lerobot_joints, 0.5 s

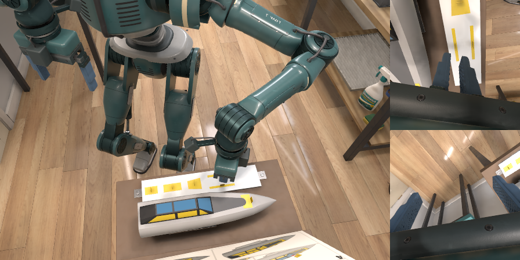R joints 106 14 -79 103 -72 100 -88, 352 11 282, 0 0 -100, 0 100 0, 110. L joints 26 75 -29 115 -103 92 -55, 377 385 78, 3 -2 -100, -100 -7 -3, 15. Torso joints 348. Base. Camera 716 417 743, -55 -17 -82, -29 96 -1
{"right_j1.pos": 105.7, "right_j2.pos": 13.8, "right_j3.pos": -79.2, "right_j4.pos": 102.6, "right_j5.pos": -71.7, "right_j6.pos": 100.4, "right_j7.pos": -88.0, "right_grip.pos": 100, "left_j1.pos": 25.8, "left_j2.pos": 75.0, "left_j3.pos": -28.6, "left_j4.pos": 114.5, "left_j5.pos": -103.0, "left_j6.pos": 92.0, "left_j7.pos": -55.2, "left_grip.pos": 14, "t1.pos": 348.0, "forward.pos": 0.0, "left.pos": 0.0, "turn_left.pos": 0.0}

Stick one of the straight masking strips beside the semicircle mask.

{"right_j1.pos": 105.7, "right_j2.pos": 13.8, "right_j3.pos": -79.2, "right_j4.pos": 102.6, "right_j5.pos": -71.7, "right_j6.pos": 100.4, "right_j7.pos": -88.0, "right_grip.pos": 100, "left_j1.pos": 23.5, "left_j2.pos": 71.5, "left_j3.pos": -30.5, "left_j4.pos": 111.9, "left_j5.pos": -107.6, "left_j6.pos": 91.0, "left_j7.pos": -35.6, "left_grip.pos": 14, "t1.pos": 348.0, "forward.pos": 0.0, "left.pos": 0.0, "turn_left.pos": 0.0}
